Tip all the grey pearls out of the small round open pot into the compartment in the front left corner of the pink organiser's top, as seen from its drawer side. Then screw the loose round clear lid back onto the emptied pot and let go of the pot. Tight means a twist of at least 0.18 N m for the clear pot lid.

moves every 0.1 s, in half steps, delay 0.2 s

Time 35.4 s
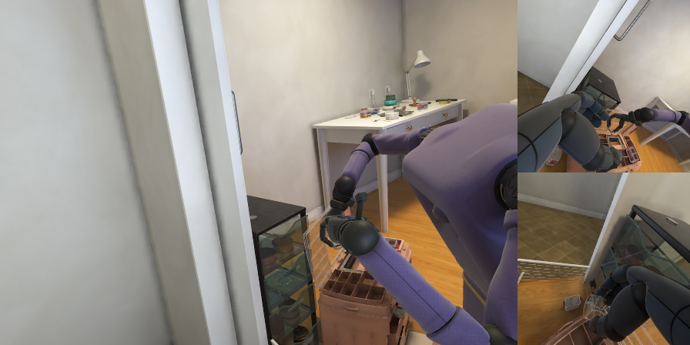C515 R549647541520596480402521501027t515516605i526559607m507559607e608579608 L547594456559525577581480444045t516490606i526429607m507429607e589626375

R446424518534492509500e461462476
R448430519534492509500
R447438521534490509500
R447448524534490509500
R448458527534492509500
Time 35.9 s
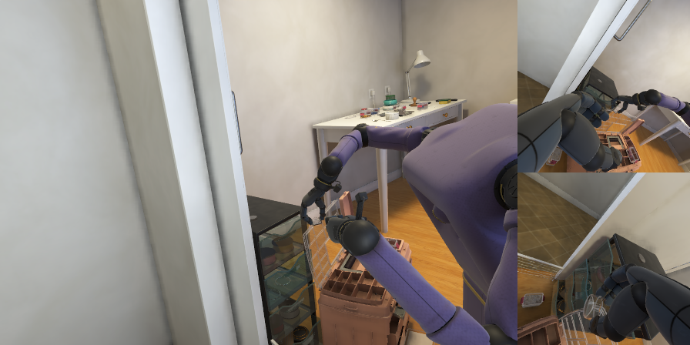C515 R534626547512598514401512498027t515516605i526559607m507559607e597567602 L547594456559525577581480444045t516490606i526429607m507429607e589626375

R447470528534492509500
R446478530536490510500e470482469
R447484533536490510500
R446486534533492511500
R450494535531492510500
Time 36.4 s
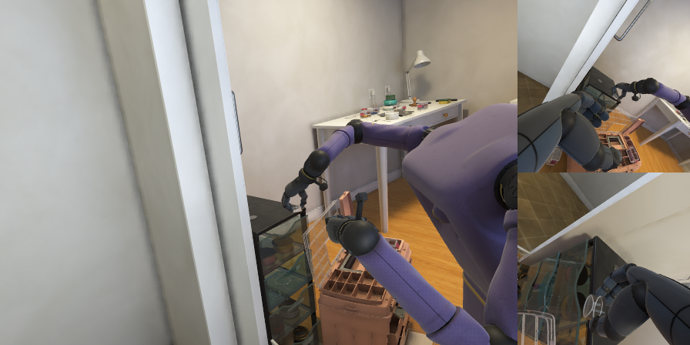C515 R518616555501589546400505492027t515516605i526559607m507559607e589561595 L547594456559525577581480444045t516490606i526429607m507429607e589626375

R453498530530492509500
R468512520522494507500
R483526513511496505500
R494526506505498503500
R499520502
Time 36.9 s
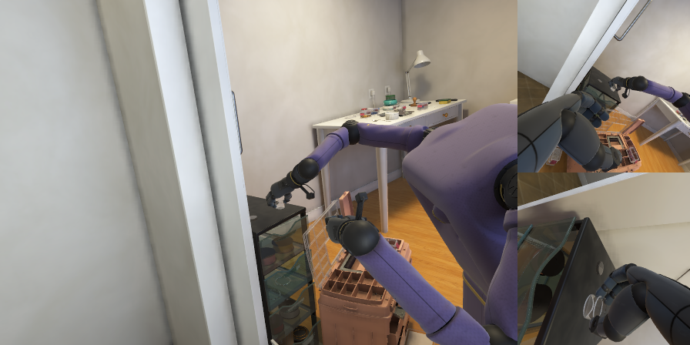C515 R504616564490572569401500486027t515517605i526559607m507559607e584561589 L547594456559525577581480444045t516490606i526429607m507429607e589626375

R502514501e494504494
R503510499
R503504499
hold
hold
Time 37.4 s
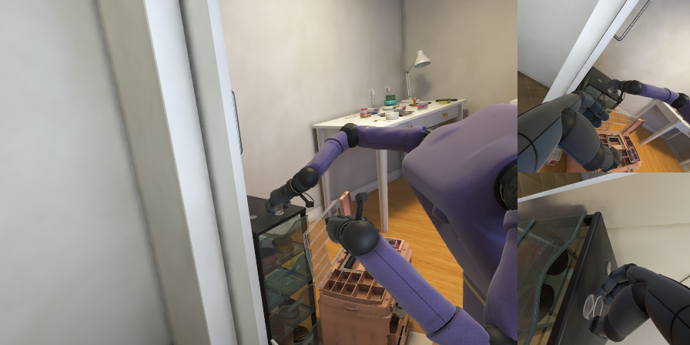C515 R503622564489570570401500485027t515517605i526559607m507559607e582564588 L547594456559525577581480444045t516490606i526429607m507429607e589626375

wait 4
Rt502508499i500495498m500497499
Rt500501500i500499500m500499500
Rt500498500i500502500m500502500
Rt500496500i500504500m500504500
R502498501t501493500i500510500m500509500
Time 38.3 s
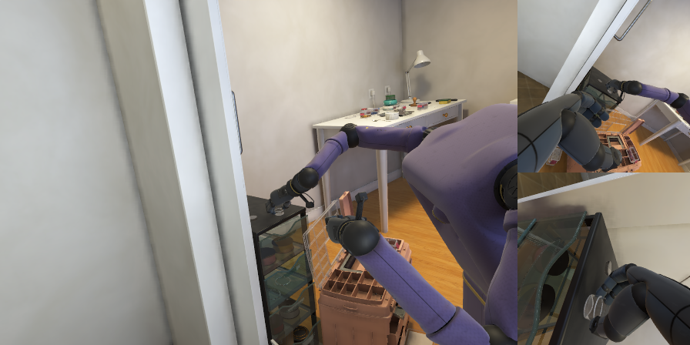C515 R503622564489571570401500485028t514516605i526560607m507560607e582564588 L547594456559525577581480444045t516490606i526429607m507429607e589626375

Rt503492500i500511500m500509500
Rt503497500i500507500
hold
hold
hold
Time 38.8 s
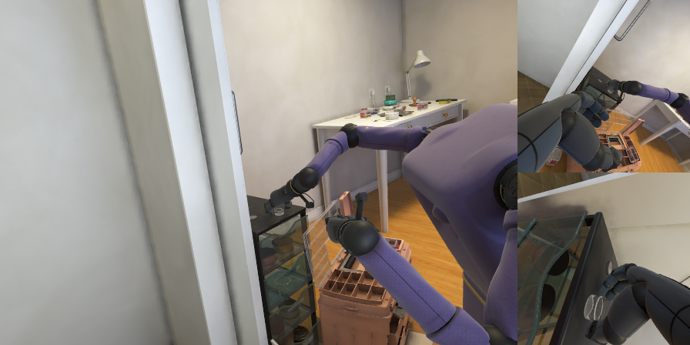C515 R503622565489571570401500485046t516508606i526570607m507570607e582564588 L547594456559525577581480444045t516490606i526429607m507429607e589626375

R502488497t500501500
R505462489
R499440483496498500500
R487438483484496495500
R476452490475494491500
R467472496470492491500
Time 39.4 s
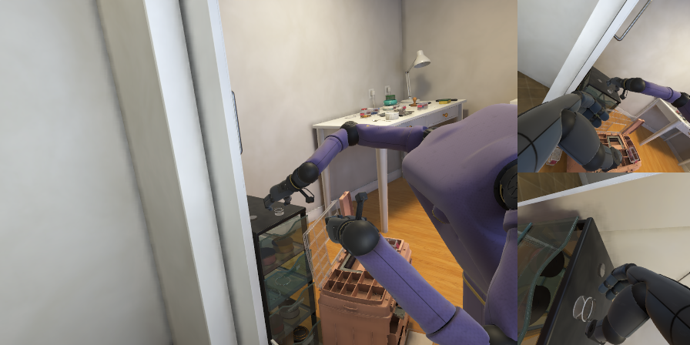C515 R503615562489571569401500484045t517510605i526570607m507570607e583561588 L547594456559525577581480444045t516490606i526429607m507429607e589626375

R463486503468492492500
R463494503468492492500e494508494
R463496503468492492500e489510488
R463498503468492492500e484516483
R463504503468492492500
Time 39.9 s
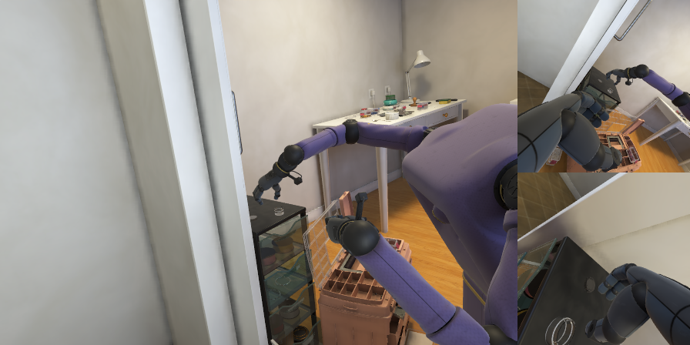C515 R494609561492588546403503477045t517510605i526570607m507570607e583560588 L547594456559525577581480444045t516490606i526429607m507429607e589626375

R463508503468492492500
R465510504468492492500
R469510504471492494500
R475508503477494495500
R481506500482496496500
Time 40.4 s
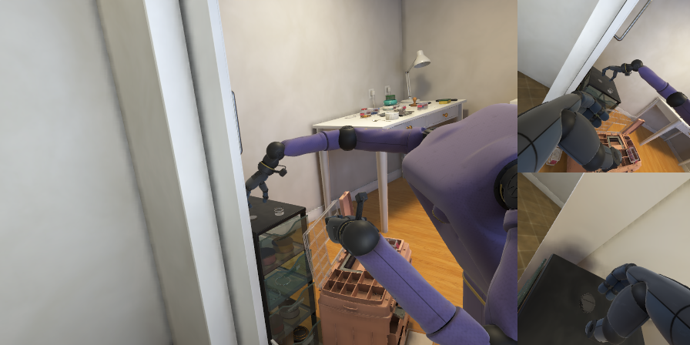C515 R484611560497598519405503470045t517510605i526570607m507570607e578566582 L547594456559525577581480444045t516490606i526429607m507429607e589626375

R488502500488496497500
R497500501
hold
hold
hold
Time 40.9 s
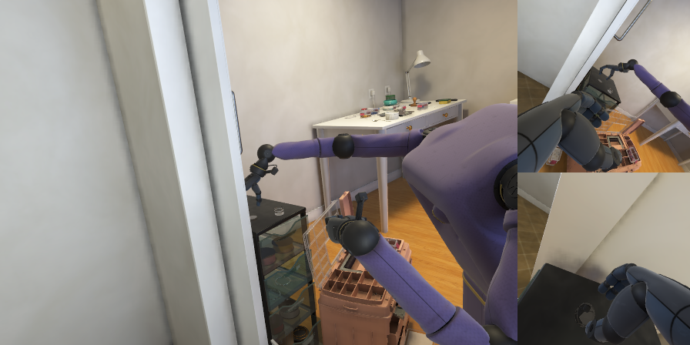C515 R478613560501600501406502465045t517510605i526570607m507570607e572570574 L547594456559525577581480444045t516490606i526429607m507429607e589626375

hold
R506496499
hold
hold
R504514500
R504532500498500499500
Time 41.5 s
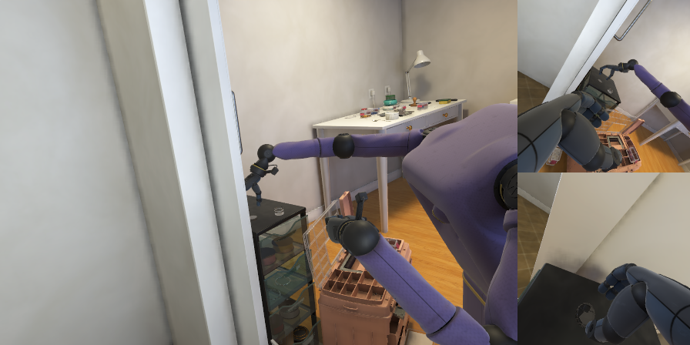C515 R478613560501600501406502465045t517510605i526570607m507570607e573570574 L547594456559525577581480444045t516490606i526429607m507429607e589626375

R503540502
R504536500
R506530499
R506520499
R504508498
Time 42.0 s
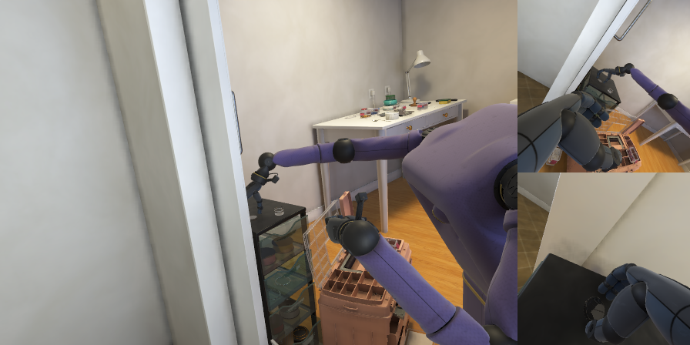C515 R478622561502600500406502465045t517510605i526570607m507570607e572574573 L547594456559525577581480444045t516490606i526429607m507429607e589626375

hold
hold
Rt500505500i500495500m500495500
hold
Rt500505500i500495500m500495500
Rt500504500i500495500m500495500
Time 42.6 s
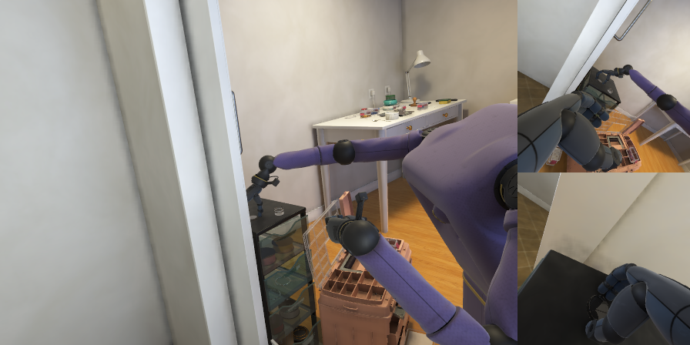C515 R478624560501600500406501465043t517511605i526569607m507569607e572576573 L547594456559525577581480444045t516490606i526429607m507429607e589626375

Rt500504500i500495500m500495500
Rt500504500i500495500m500495500
Rt500499500i500501500m500495500
R506502501t500502500i500498500m500499500
hold
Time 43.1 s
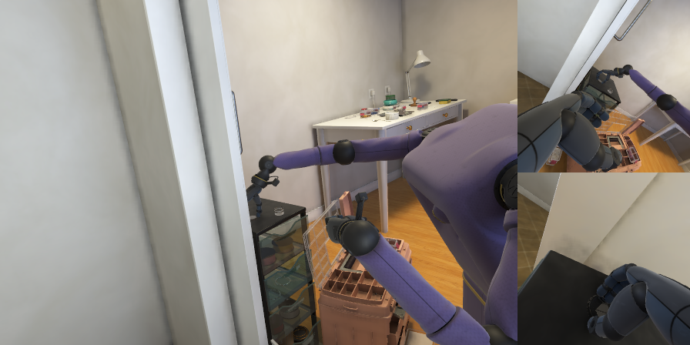C515 R478624560501600500406501465032t517515606i526563607m507563607e572576573 L547594456559525577581480444045t516490606i526429607m507429607e589626375

Rt501504499i500498499
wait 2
R506478501
R509454501
R522438502499492502500e511470521
R541442506500482500500
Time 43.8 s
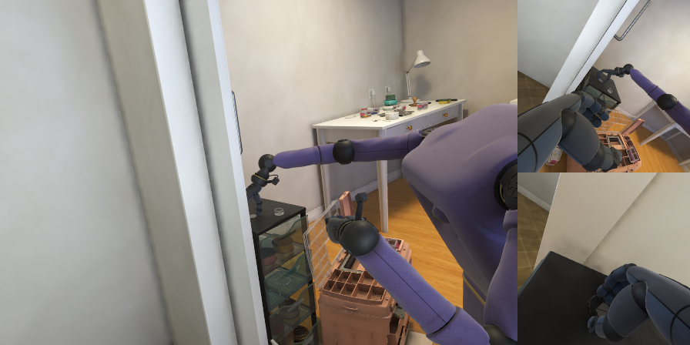C515 R478621561502600500406502465032t517516605i526563607m507563607e572575573 L547594456559525577581480444045t516490606i526429607m507429607e589626375

R555464510500474500500
R562488510500470500500
R563498513500468500500
R561498512500468500500
R555498510500472500500
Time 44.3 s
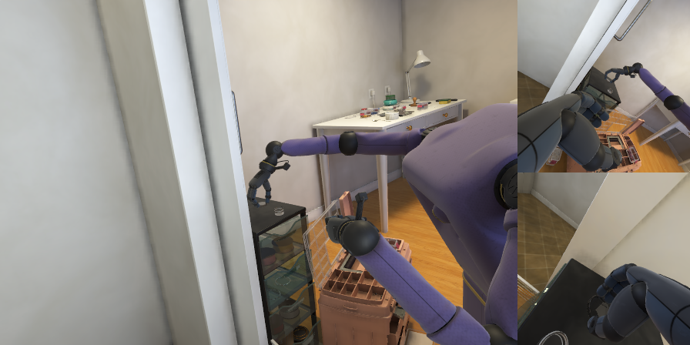C515 R490612563501600501416502446032t517516605i526563607m507563607e580570586 L547594456559525577581480444045t516490606i526429607m507429607e589626375

R547498508498476499500
R536500506498482499500
R528498504500488500500
hold
R506498501500498500500
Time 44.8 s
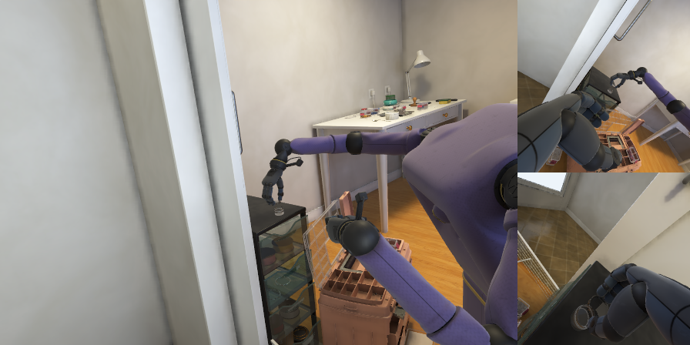C515 R502612565501600501430501428032t517516605i526563607m507563607e588573595 L547594456559525577581480444045t516490606i526429607m507429607e589626375

hold
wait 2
R501496498
Re490494494
R499496497
R500496500500500500500
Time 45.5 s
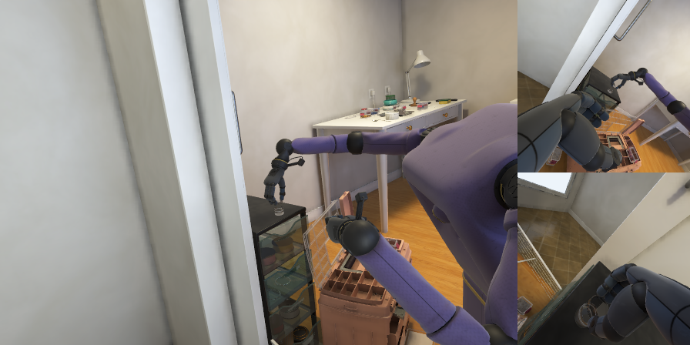C515 R504612565501600501432501427032t517516605i526563607m507563607e590573596 L547594456559525577581480444045t516490606i526429607m507429607e589626375

hold
Rt499503500
hold
R503500499
R503508502
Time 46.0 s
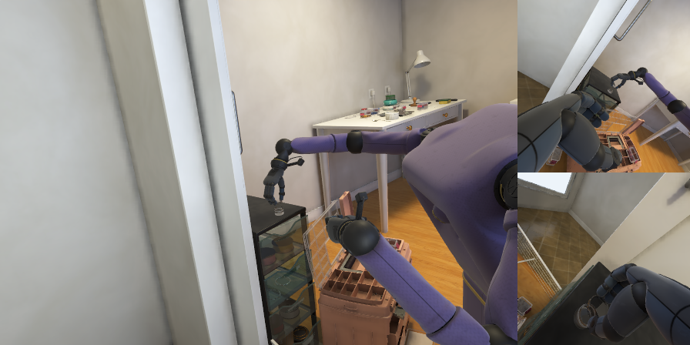C515 R503612565501600501432501427032t517516605i526563607m507563607e589572596 L547594456559525577581480444045t516490606i526429607m507429607e589626375

R507516504
R505518503
R503516499
R503512499
R503508499
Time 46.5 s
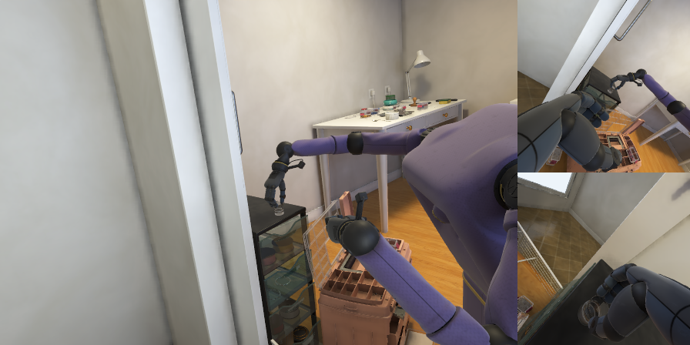C515 R504616566501600501432501427032t516516605i526563607m507563607e590574596 L547594456559525577581480444045t516490606i526429607m507429607e589626375

R503504499
R501502498t501503500m500498500
R502502501
R502504501
R503504499
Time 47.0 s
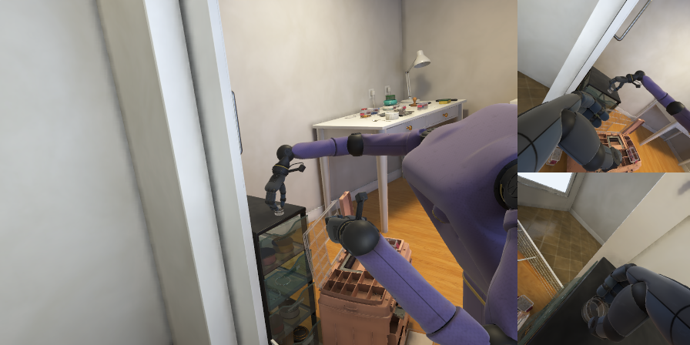C515 R504619566501600501432501427032t516516605i526563607m507563607e590575596 L547594456559525577581480444045t516490606i526429607m507429607e589626375

R503504499
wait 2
Rt501505499i500496499
Rt502514498i500491498m500495499
R503506499t503523494i500485495m500491498
R503510499t503528492i500481493m500490497
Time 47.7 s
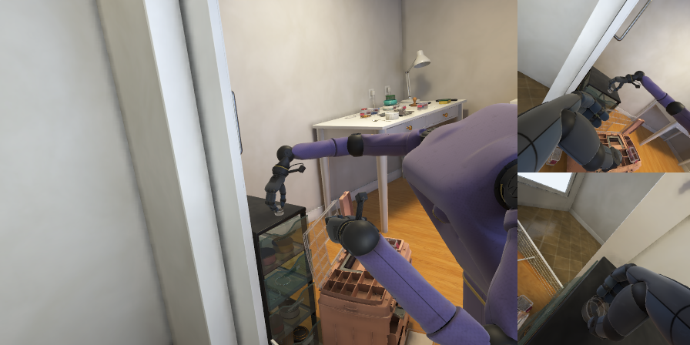C515 R504619566501600501432501427031t516516605i526563606m507563606e590575596 L547594456559525577581480444045t516490606i526429607m507429607e589626375

Rm500490497
Rm500490497
hold
hold
R503510502501522498500
R503510502501544498500
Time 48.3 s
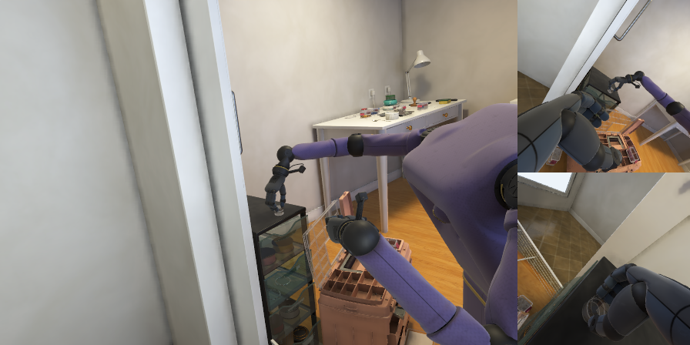C515 R504619566501600501432501427029t517517605i526561606m507561606e590576596 L547594456559525577581480444045t516490606i526429607m507429607e589626375

R503510502500556500500
R503510502500562500500e515482514
R503510502501566498500e507486507
R503510502501568498500
R503510502500568500500
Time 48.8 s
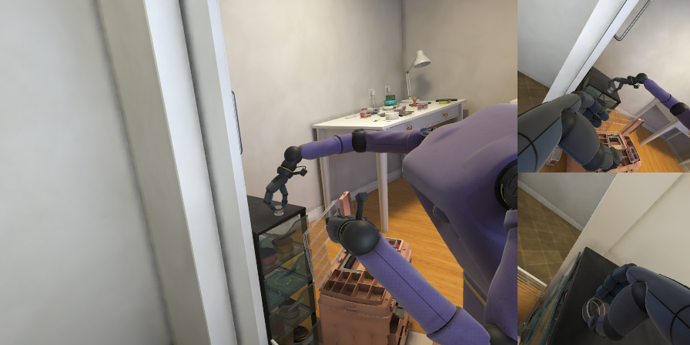C515 R503619566501600501407501464029t517517605i526561606m507561606e594572600 L547594456559525577581480444045t516490606i526429607m507429607e589626375

R503510502500572500500
R503510502501578498500
R503512502503584499500
R503512502503588499500e457500459
R505512503500588500500e451500451
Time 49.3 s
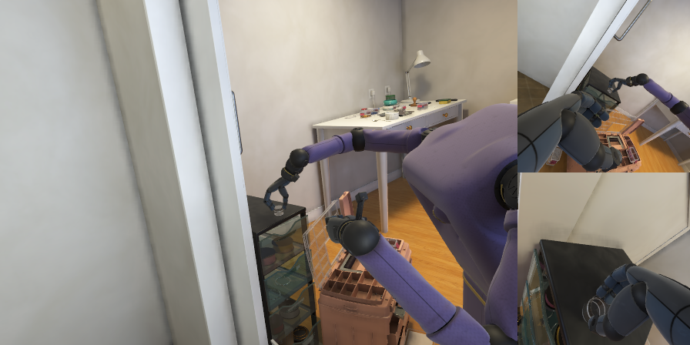C515 R503619566501600500405501531029t516517605i526561606m507561606e592571599 L547594456559525577581480444045t516490606i526429607m507429607e589626375

R505512503500588500500e448506444
R505512503501588498500e446510438
R503512502501590498500e447512430
R504510500503590499500
R506510501503588499500
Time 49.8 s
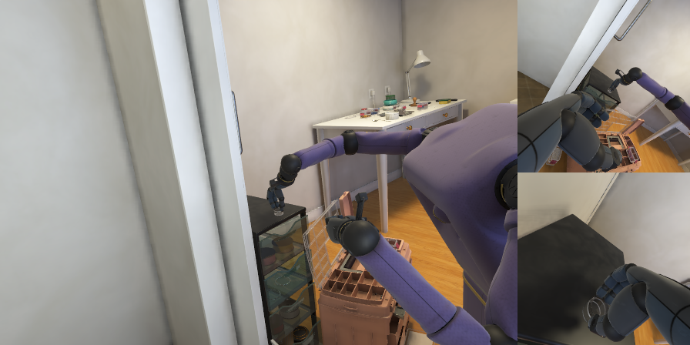C515 R503620566501600500458500591029t516517605i526561606m507561606e580570586 L547594456559525577581480444045t516490606i526429607m507429607e589626375

R506512501501578498500
R506512501500564500500
R506510501500542500500
R506512501501518498500
R506512501501506498500
